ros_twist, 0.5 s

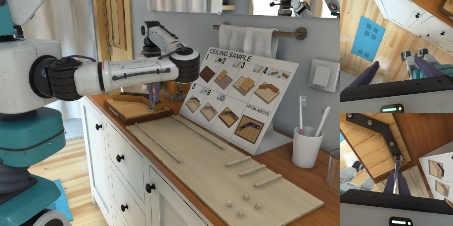R 443 -274 87, 0 0 -100, 35 -94 0, 13. L 290 300 223, 0 -1 -100, 0 -100 1, 128. Base. Camera -497 -796 439, 84 41 -36, 43 -90 -1

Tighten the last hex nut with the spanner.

right_twist: {linear: {x: -0.003, y: -0.016, z: -0.008}, angular: {x: 0.01, y: 0.00, z: 0.15}}
right_gripper: {position: 0.000}
left_twist: {linear: {x: 0.000, y: 0.000, z: 0.000}, angular: {x: 0.00, y: 0.00, z: 0.00}}
left_gripper: {position: 0.128}
cmd_vel: {linear: {x: 0.000, y: 0.000}, angular: {z: 0.000}}
